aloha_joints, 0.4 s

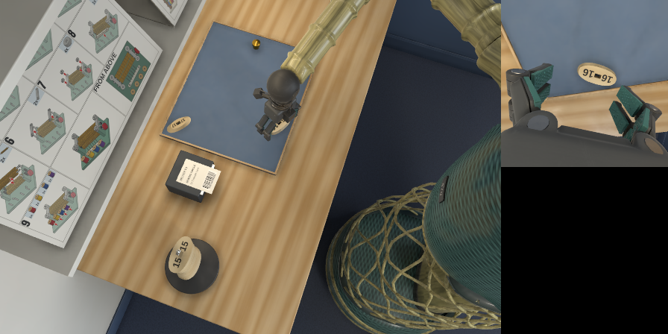R joints 81 51 77 117 76 75 97, 627 -183 80, 1 1 -100, -48 -88 -1, 104. Torso joints 714. Base. Camera 527 401 1369, 10 -31 -95, -95 -30 0
[1.421, 0.883, 1.349, 2.037, 1.322, 1.309, 1.697, 0.93, 0.714, 0.000, 0.000, 0.000]

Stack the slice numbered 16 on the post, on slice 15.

[1.403, 0.920, 1.347, 2.042, 1.301, 1.296, 1.695, 0.93, 0.712, 0.000, 0.000, 0.000]
